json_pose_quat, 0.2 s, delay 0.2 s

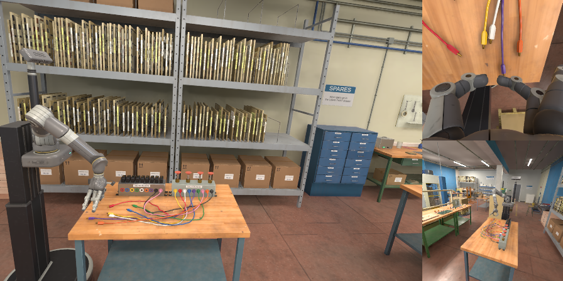R 434 -203 110, -4 0 -100, -18 -98 1, 16, tips 0 -21 158, 30 124 157, 0 19 160, -30 124 157. Base. Camera 862 -1673 925, 18 95 -24, 98 -17 8
{"arm": {"position": [0.434, -0.203, 0.110], "rotation": [0.001, 0.996, -0.090, -0.021], "gripper": 0.016, "thumb": [0.000, -0.021, 0.158], "index": [0.030, 0.124, 0.157], "middle": [0.000, 0.019, 0.160], "ring": [-0.030, 0.124, 0.157]}, "base": [0.000, 0.000, 0.000]}

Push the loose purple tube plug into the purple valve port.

{"arm": {"position": [0.382, -0.234, 0.111], "rotation": [0.026, 0.999, 0.017, -0.027], "thumb": [0.000, -0.022, 0.158]}}
